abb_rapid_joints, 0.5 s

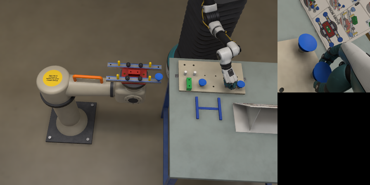R joints 32 0 73 9 -69 -15, 614 -202 913, 0 0 -100, 97 26 0, 39, tips 15 18 124, 24 72 125, 6 73 125, -10 41 66, -22 39 59. Torso joints 441. Base. Camera 1327 -1050 2524, -44 16 -88, 30 95 2
MoveAbsJ [32.2,-0.1,73.0,9.4,-69.1,-15.5], vmax, fine, tool0;
g_MoveTo 38.8;
Set_thumb [15.1,18.3,124.1];
Set_index [24.1,71.6,125.1];
Set_middle [6.3,72.6,124.9];
Set_ring [-10.3,40.6,65.9];
Set_little [-21.6,38.8,59.4];
Set_torso [440.8];
Set_base [0.0,0.0,0.0];

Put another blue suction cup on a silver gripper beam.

MoveAbsJ [31.0,1.4,83.4,7.3,-77.6,-9.0], vmax, fine, tool0;
g_MoveTo 21.6;
Set_thumb [18.1,47.3,116.1];
Set_index [21.8,56.5,122.0];
Set_middle [5.4,58.4,120.7];
Set_ring [-10.2,40.6,59.9];
Set_little [-20.2,39.4,55.2];
Set_base [0.0,0.2,0.0];
